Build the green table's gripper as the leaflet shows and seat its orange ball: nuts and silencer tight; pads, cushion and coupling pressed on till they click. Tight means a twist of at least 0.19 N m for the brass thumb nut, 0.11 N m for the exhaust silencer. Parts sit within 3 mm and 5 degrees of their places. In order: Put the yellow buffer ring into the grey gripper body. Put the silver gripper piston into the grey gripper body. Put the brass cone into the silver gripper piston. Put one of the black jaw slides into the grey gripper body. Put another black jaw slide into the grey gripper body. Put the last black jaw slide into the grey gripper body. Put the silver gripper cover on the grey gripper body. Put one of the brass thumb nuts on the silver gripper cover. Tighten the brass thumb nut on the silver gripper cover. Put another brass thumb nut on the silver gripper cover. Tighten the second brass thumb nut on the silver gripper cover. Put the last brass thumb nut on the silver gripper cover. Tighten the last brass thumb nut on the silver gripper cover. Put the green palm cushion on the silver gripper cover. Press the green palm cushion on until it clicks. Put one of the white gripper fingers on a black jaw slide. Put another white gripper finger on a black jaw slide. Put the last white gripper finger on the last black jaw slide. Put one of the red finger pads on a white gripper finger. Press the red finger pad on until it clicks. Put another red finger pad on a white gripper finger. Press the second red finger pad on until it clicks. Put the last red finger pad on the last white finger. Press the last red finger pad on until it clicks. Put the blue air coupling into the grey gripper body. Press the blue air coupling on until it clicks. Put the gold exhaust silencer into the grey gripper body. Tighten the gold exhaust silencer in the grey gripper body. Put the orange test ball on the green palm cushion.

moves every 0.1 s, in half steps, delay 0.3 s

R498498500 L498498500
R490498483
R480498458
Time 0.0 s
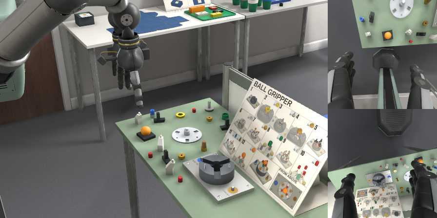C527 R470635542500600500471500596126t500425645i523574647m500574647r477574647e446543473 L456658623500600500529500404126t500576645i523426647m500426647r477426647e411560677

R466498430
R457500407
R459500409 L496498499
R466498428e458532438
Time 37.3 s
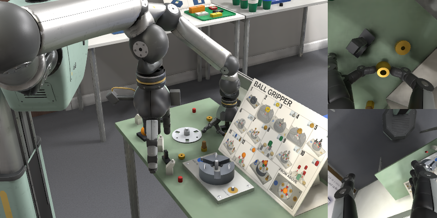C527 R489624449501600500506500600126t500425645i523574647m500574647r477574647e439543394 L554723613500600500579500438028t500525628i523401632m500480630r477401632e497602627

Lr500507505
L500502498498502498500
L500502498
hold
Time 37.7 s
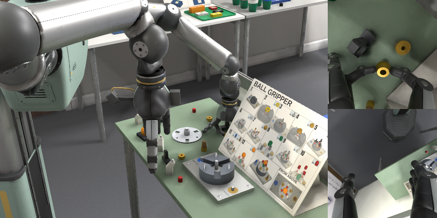C527 R489624449501600500506500600126t500425645i523574647m500574647r477574647e439543394 L554722613499600501579501438027t500525629i523403634m500480630r477403634e497602626

L498494500500500500500i500505504r500507505
L498470500498500498500
L496442498t500496499m500506498r500506504
L476418499498492496500
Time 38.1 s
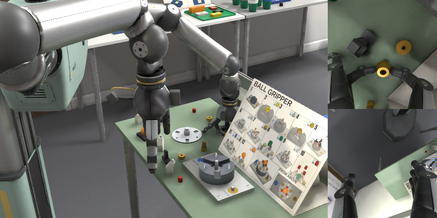C527 R488624449501600500506500600126t500425645i523574647m500574647r477574647e439543394 L554722613499600501578502438027t500525629i523404635m500480630r477404635e498602626

L451410493498482498500r500503502
L415436491500474500500
L386470488500470500500
L376492485500466500500
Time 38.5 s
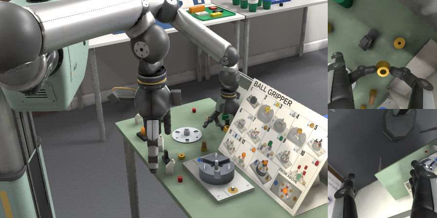C527 R489624449500600500506500600126t500425645i523574647m500574647r477574647e439543394 L552712613500600500580500440027t500525629i523408638m500480631r477411640e495594634

L377498479500464500500e449500548
L398496451500464500500
L431492421500466500500
L481492397500470502500
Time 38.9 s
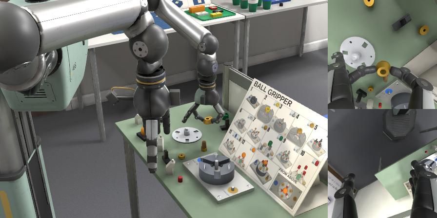C527 R488624449500600500506500600126t500425645i523574647m500574647r477574647e439543394 L530703610501600500591499459027t500525629i523408638m500480631r477413641e482590650

L524490385500476502500
L543488383500484500500e580506407
L545488382500492500500
L545488382
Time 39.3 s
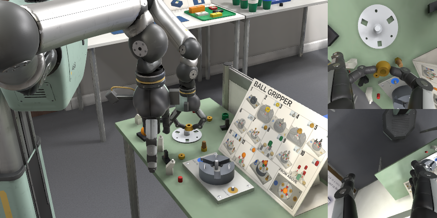C527 R488624449501600500506500600126t500425645i523574647m500574647r477574647e439543394 L515702595501600501599499484027t500525629i523408638m500480631r477413641e483591649

L544490387
L543492393
L538498403
L527512435
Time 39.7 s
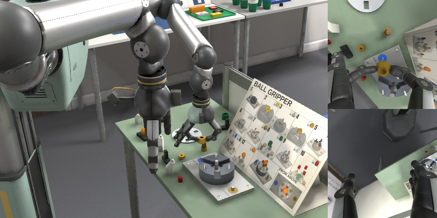C527 R489624448500600500506500600126t500425645i523574647m500574647r477574647e439543394 L525700569501600501600499492027t500525629i523408638m500480631r477413641e499593628

L512524466
L503518490
hold
hold
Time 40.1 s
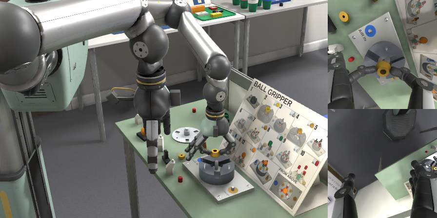C527 R489624448501600500506500600126t500425645i523574647m500574647r477574647e439543394 L534700548500600501600500492027t500525629i523408638m500480631r477413641e506596608

hold
hold
hold
hold
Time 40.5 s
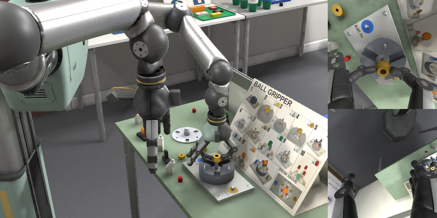C527 R488624449501600500506500600126t500425645i523574647m500574647r477574647e439543394 L534703546501600501600499492027t500525629i523408638m500480631r477413641e506597606

L498498504
hold
L498498504
hold
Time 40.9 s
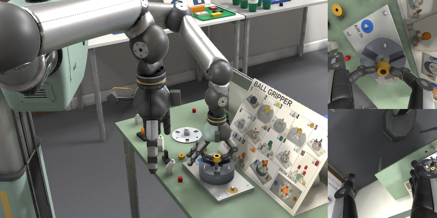C527 R489624448500600500506500600126t500425645i523574647m500574647r477574647e439543394 L534703546501600501600499492027t500525629i523408638m500480631r477413641e506597606

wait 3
L496500500500500502500
L496502500
L498504500
L498504500
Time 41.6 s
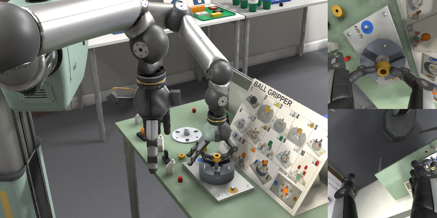C527 R489624448500600500506500600126t500425645i523574647m500574647r477574647e439543394 L534703547501600501600499492027t500525629i523408638m500480631r477413641e506597606

L498502502
L498502502
L498502502
L498502502
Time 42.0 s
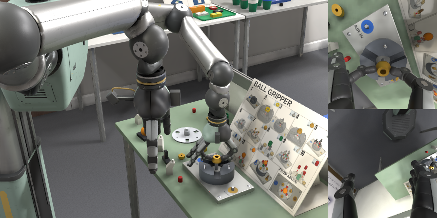C527 R489624448500600500506500600126t500425645i523574647m500574647r477574647e439543394 L534704547500600501600500492027t500525629i523408638m500480631r477413641e506598605

L498504502
L498508500
L498508500
L498508502
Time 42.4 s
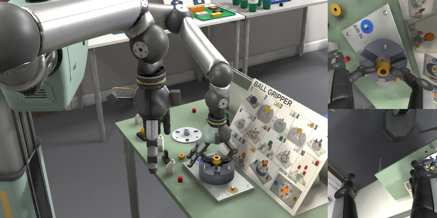C527 R489624448500600500506500600126t500425645i523574647m500574647r477574647e439543394 L534705547500600501600500492027t500525629i523408638m500480631r477413641e506598605

L496508502
L496506502
L498504500
L498504500
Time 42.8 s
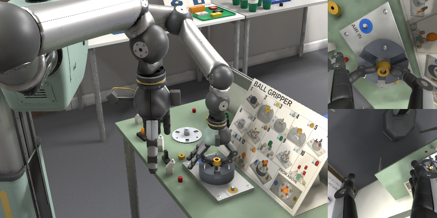C527 R489624448500600500506500600126t500425645i523574647m500574647r477574647e439543394 L534707547500600501600500492027t500525629i523408638m500480631r477413641e506600605

L498504502
L498498502
hold
hold
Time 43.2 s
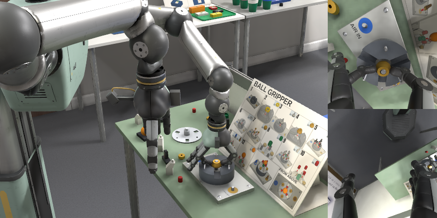C527 R489624448500600500506500600126t500425645i523574647m500574647r477574647e439543394 L534708547500600501600500492027t500525629i523408638m500480631r477413641e506601604

hold
hold
hold
Lt500497499m500505498
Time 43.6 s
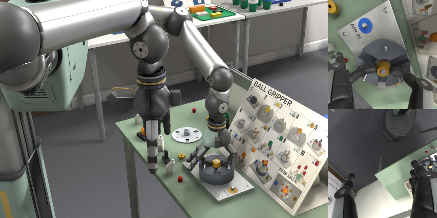C527 R489624448500600500506500600126t500425645i523574647m500574647r477574647e439543394 L534708547500600501600500492027t500525629i523408638m500480631r477413641e506601604

Lt500499499m500502499
Lt500501500m500499500
hold
Lt500502500i500497498m500496500r500496498
Lt500505500i500494495m500493500r500491493
Li500495496r500491493
Lt500503500i500496497r500491493
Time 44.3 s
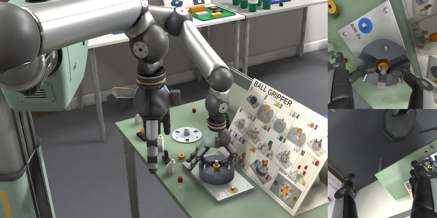C527 R489624448500600500506500600126t500425645i523574647m500574647r477574647e439543394 L534708547500600501600500492028t500525629i523408638m500479631r477413641e506601604

Li500496497r500492494
Li500496497r500494495
L498498502i500496496
L498480502i500496496
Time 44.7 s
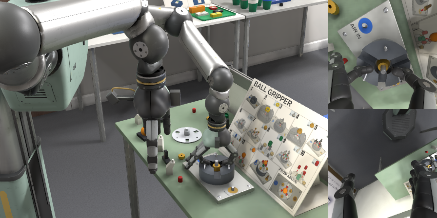C527 R489624448501600500506500600126t500425645i523574647m500574647r477574647e439543394 L534708547500600501600500492038t500529629i523405636m500473631r477402633e506601604

L498454502r500497497
L498442502i500494495r500497498
L498444502
L498464502i500496496r500497498
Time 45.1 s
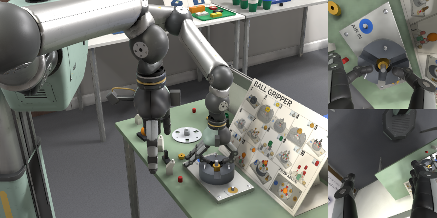C527 R489624448500600500506500600126t500425645i523574647m500574647r477574647e439543394 L534705547500600501600500492039t500529629i523403634m500473631r477401632e506600605

Li500498498
L498498502
hold
hold
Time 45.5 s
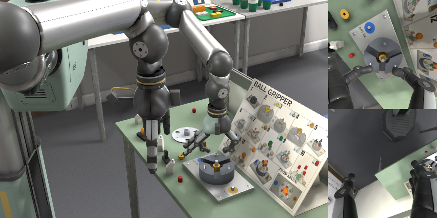C527 R488624448501600500506500600126t500425645i523574647m500574647r477574647e439543394 L534696547500600501600500492039t500529629i523399630m500473631r477397629e507594607

Lt500503504m500496504
Lt500515514m500483513
Lt500532517m500467516
Lt500540511m500465511
Lt500529504m500472503
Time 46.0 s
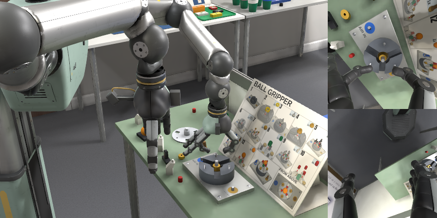C527 R489624448500600500506500600126t500425645i523574647m500574647r477574647e439543394 L534696547500600501600500492044t500531631i523398629m500470634r477398630e507594607

Lt500518498m500485499
hold
hold
L494474503500498500500t500499500m500501500
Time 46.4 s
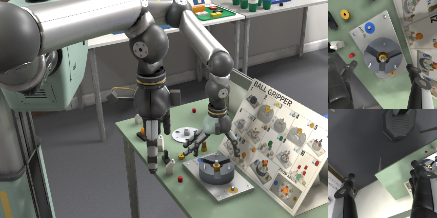C527 R489624448500600500506500600126t500425645i523574647m500574647r477574647e439543394 L534696547500600501600500492124t500571646i523398629m500430647r477398630e507594607

L487454509500496500500t500496500m500505500e501464512
L459460529500490500500t500492500m500508500e496458533
L427478550500482500500t500490500m500510500e481478564
L410494564500474500500t500489500m500510500e472502575
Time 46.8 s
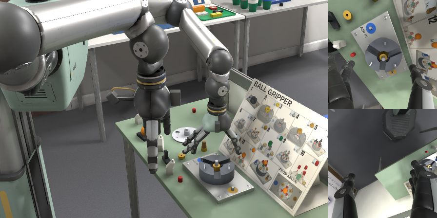C527 R489624448500600500506500600126t500425645i523574647m500574647r477574647e439543394 L534692547500600501600500493126t500574645i523398629m500428647r477398630e507593608

L405504569500470500500t500491500m500510500e466506578
L403510567500470500500t500493500m500510500
L405510565498470500500t500495500m500511500
L410512562498474502500t500494500m500511500
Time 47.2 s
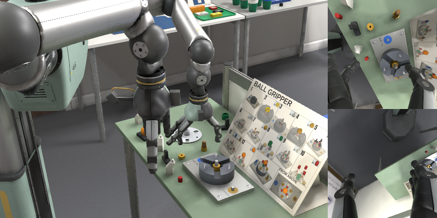C527 R488624448501600500506500600126t500425645i523574647m500574647r477574647e439543394 L518689558500600501600500508105t500562645i523398629m500440647r477398630e503588620

L418516555500480502500t500493500m500511500
L444524538500488500500t500492499m500511500
L472530519t500492499m500512500
L489520507t500491500m500512500
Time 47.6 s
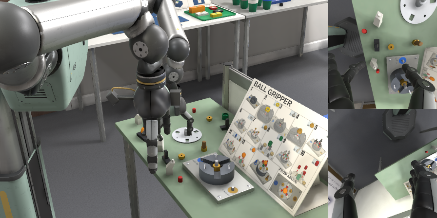C527 R489624449500600500506500600126t500425645i523574647m500574647r477574647e439543394 L498691572500600500596500529085t500556646i523398629m500453647r477398630e493590637

L496506502t500491500m500512500
L498500500t500491500m500512500
Lt500491500m500511500
Lt500491500m500506500
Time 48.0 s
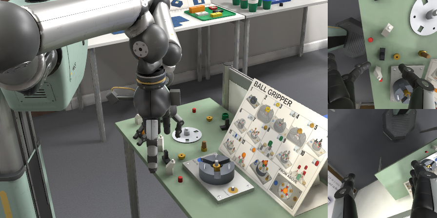C527 R489624449500600500506500600126t500425645i523574647m500574647r477574647e439543394 L492696576500600500595500533062t500547645i523398629m500467647r477398630e488594642

Lt500489500m500504500
Lt500488500
L500498498t500488500
Lt500498499m500504499r500499499
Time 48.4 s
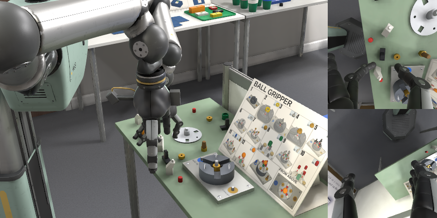C527 R488624449501600500506500600126t500425645i523574647m500574647r477574647e439543394 L492696576500600500595500532041t500537645i523398629m500478647r477398630e488594642

Lt500496498i500504503m500509497r500502501
Lt500497500i500499500m500499500r500499499
Lt500496501m500497501
hold
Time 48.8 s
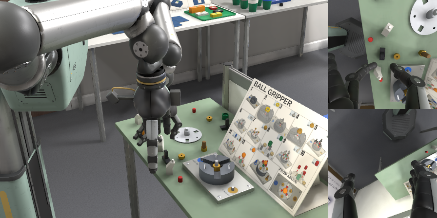C527 R489624449500600500506500600126t500425645i523574647m500574647r477574647e439543394 L492696575500600500595500532028t500527645i523398630m500481646r477399630e488594642

L498500500t500499500i500499500m500502500
L498510500500498500500t500498500i500499500m500499500r500497497
L496526500
L496542500500498500500
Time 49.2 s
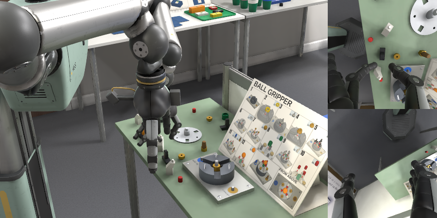C527 R489624449500600500506500600126t500425645i523574647m500574647r477574647e439543394 L492696575500600500595500532025t500524645i523398629m500481647r477400631e488594642

L496552500500496500500r500497497e504524485
L496552500e505522487
L498542500e499524492
L498526500
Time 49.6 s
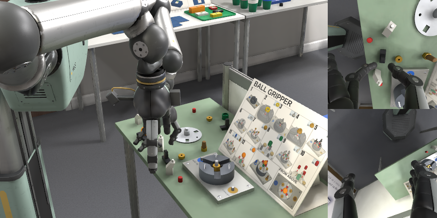C527 R489624449501600500506500600126t500425645i523574647m500574647r477574647e439543394 L492704575500600500594500534024t500522645i523398629m500480647r477400631e488598641

L498510500
hold
hold
hold
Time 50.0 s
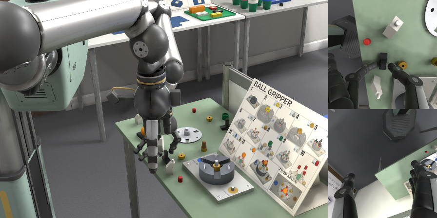C527 R489624449501600500506500600126t500425645i523574647m500574647r477574647e439543394 L492712575500600500594500535024t500522645i523397629m500480647r477400631e489602639

Lt500496500m500504500r500498498
Lt500494500m500505500
Lm500505500
Lt500494500m500505500r500497497
Lt500494500m500505500
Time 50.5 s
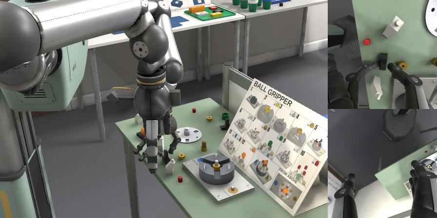C527 R489624449500600500506500600126t500425645i523574647m500574647r477574647e439543394 L492712575500600500594500535021t500520645i523397629m500482647r477400632e489602640

Lt500497500m500505500
Lt500501500m500505500
Lt500495498i500501501m500507497r500497497
Lt500489496i500505504m500513494r500500499
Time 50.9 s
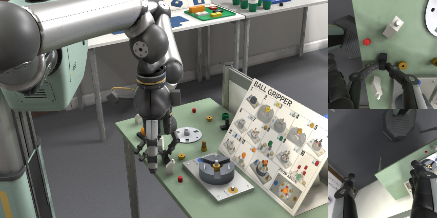C527 R489624449500600500506500600126t500425645i523574647m500574647r477574647e439543394 L492712575500600500594500535010t500514645i523397629m500487647r477401632e489602640

Lt500484493i500506505m500518491r500503503
Li500506505r500505504
Li500506505m500519491r500505504
Li500506505r500505503
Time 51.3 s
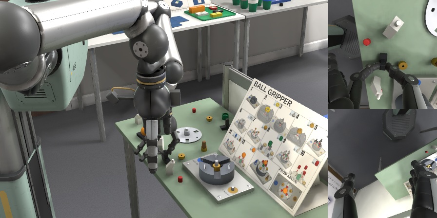C527 R489624449500600500506500600126t500425645i523574647m500574647r477574647e439543394 L492712575500600500594500535007t500514645i523400632m500489647r477403634e489602640

Li500507505r500504503
hold
L500482500500498500500
L500454500500494500500i500504502
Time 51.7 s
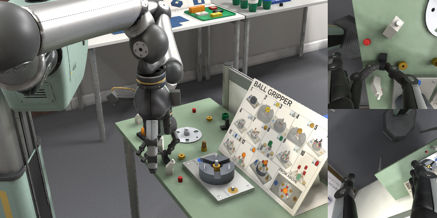C527 R489624449500600500506500600126t500425645i523574647m500574647r477574647e439543394 L492712575500600500594500535006t500513645i523407637m500489647r477410640e489602640

L515434490500484500500
L543426471500470500500i500504502
L573436450500456500500i500505502
L593460435500446500500
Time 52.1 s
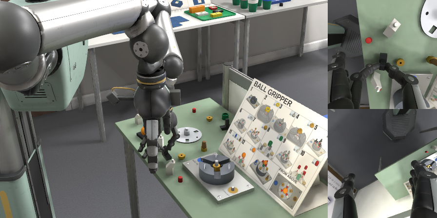C527 R489624449500600500506500600126t500425645i523574647m500574647r477574647e439543394 L492705575500600500592500538006t500513645i523413641m500489647r477411640e489600640

L603476430500446500500i500505502r500501500e548490424
L601484431498452500500i500504502e544492421
L582496445498466500500
L551516466500482500500r500504502
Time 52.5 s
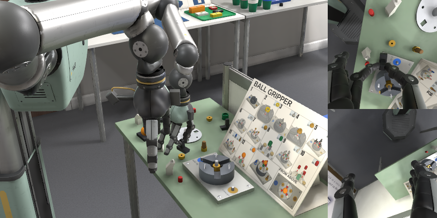C527 R489624449501600500506500600126t500425645i523574647m500574647r477574647e439543394 L510694563500600499573501568006t500513645i523419643m500489647r477411640e496595632

L523522485500492498500r500506503
hold
L498500502r500505502
Lr500505502
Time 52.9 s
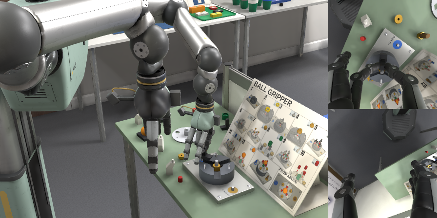C527 R489624448500600500506500600126t500425645i523574647m500574647r477574647e439543394 L525695553499600499557501582006t500513645i523422645m500489647r477414641e503595618

hold
hold
hold
L498500500
L500502500498500500500
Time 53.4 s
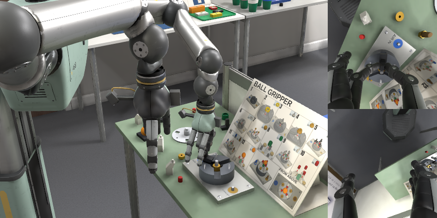C527 R489624448501600500506500600126t500425645i523574647m500574647r477574647e439543394 L526696553500600499556501583006t500513645i523422645m500489647r477422645e503596617

L500506500
L498506502
L498504502
L498502502
hold
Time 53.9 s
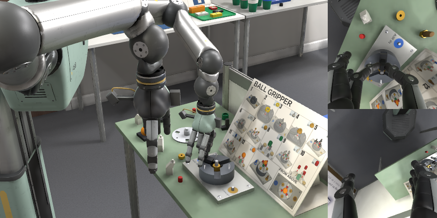C527 R489624448500600500506500600126t500425645i523574647m500574647r477574647e439543394 L526697552500600498556502583006t500513645i523422645m500489647r477422645e503596617

L498502502
L498506502
L498510500
L498510500
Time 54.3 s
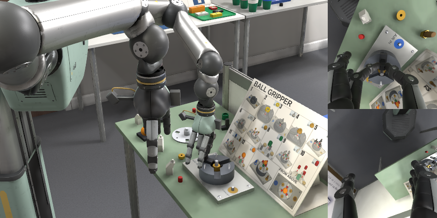C527 R489624448500600500506500600126t500425645i523574647m500574647r477574647e439543394 L526698552500600498556502583006t500513645i523422645m500489647r477422645e503597617

L498508500
L498504502
L498504502
L498498500
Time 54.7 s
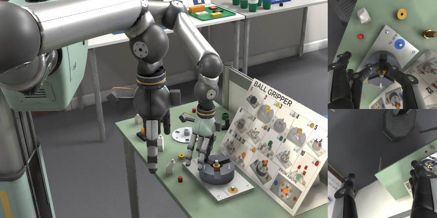C527 R489624448500600500506500600126t500425645i523574647m500574647r477574647e439543394 L526701552500600498556502583006t500513645i523422645m500489647r477422645e503598617

hold
L498498502
hold
hold
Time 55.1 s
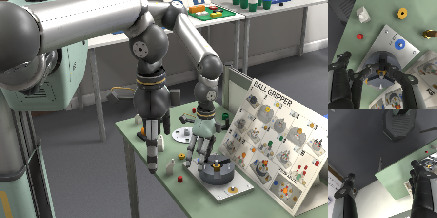C527 R488624448501600500506500600126t500425645i523574647m500574647r477574647e439543394 L526701552500600498556502583006t500513645i523422645m500489647r477422645e503599617

hold
L498500500t500491497m500513494
Lt500498499m500503499
Lt500501500m500499500
hold
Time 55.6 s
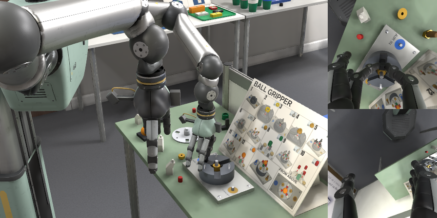C527 R489624448500600500506500600126t500425645i523574647m500574647r477574647e439543394 L526701552500600498556502583006t500513645i523422645m500489647r477422645e503599617

Lt500501500
L498496502m500499500
L499474506t500504500m500496500
L500452518t500508499i500490495m500492499r500490495
L506454554i500484491m500494500r500486492
L512468593t500504500i500484490r500486492
L516482613i500487491r500488492
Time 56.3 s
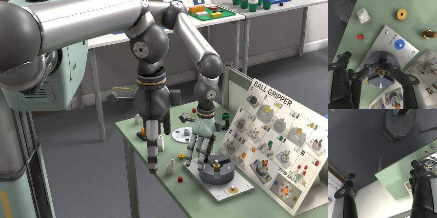C527 R489624448500600500506500600126t500425645i523574647m500574647r477574647e439543394 L526699553500600498556502583012t500516645i523422645m500486647r477422645e503598617

L519490621500496502500i500490492r500490493
L520494623500482502500i500493494r500492494e455484567
L519494619500468500500r500495496e454484561
L517492619502458500500
